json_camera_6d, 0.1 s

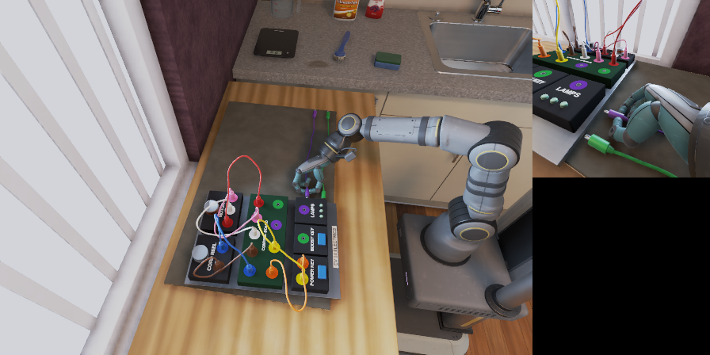R 111 46 869, -6 97 23, -100 -7 7, 1, tips 15 28 90, 16 47 91, 5 37 60. Base. Camera 1623, -1 -61 -79
{"arm": {"position": [0.111, 0.046, 0.869], "rotation": [-0.082, 0.226, -0.971, -0.995, -0.074, 0.066], "gripper": 0.001, "thumb": [0.015, 0.028, 0.090], "index": [0.016, 0.047, 0.091], "middle": [0.005, 0.037, 0.060]}, "base": [0.000, 0.000, 0.000]}

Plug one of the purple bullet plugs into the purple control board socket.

{"arm": {"position": [0.111, 0.045, 0.866], "rotation": [-0.081, 0.226, -0.971, -0.995, -0.074, 0.066], "gripper": 0.000, "thumb": [0.015, 0.034, 0.088], "index": [0.016, 0.041, 0.088], "middle": [0.005, 0.037, 0.058]}, "base": [0.000, 0.000, 0.000]}
